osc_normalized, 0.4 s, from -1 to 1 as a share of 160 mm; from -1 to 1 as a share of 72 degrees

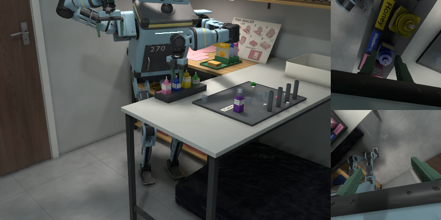R 268 -360 338, 0 0 -100, 0 -100 0, 110. L 406 -36 100, 0 0 -100, 81 58 0, 41. Base. Camera 2190 -705 736, -87 29 -40, 32 95 0

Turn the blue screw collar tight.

[0.000, 0.000, 0.000, 0.000, 0.000, 0.000, -1.00, 0.002, 0.000, 0.001, 0.000, -0.002, 0.710, 0.26, 0.000, 0.000, 0.000]
